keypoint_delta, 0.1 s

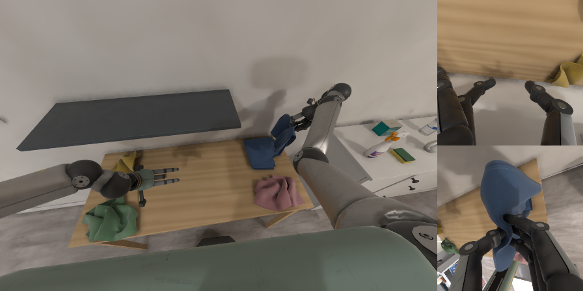R 403 554 560, -38 92 10, 92 39 -8, 4, tips 0 -15 143, 23 -2 144, 0 7 148, -23 -3 145. L -284 599 288, 5 85 52, -99 9 -6, 50, tips 0 35 145, 23 -102 130, 0 -33 147, -23 -102 129. Base. Head -6 52. Camera 802, 0 79 61, 100 0 0

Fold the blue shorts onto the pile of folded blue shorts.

R496499511513506486505501490t500521489i500493496m500481491r500492495 L500500500495500499504499500t500500500i500499500m500500500r500500500 B500500500 E500499
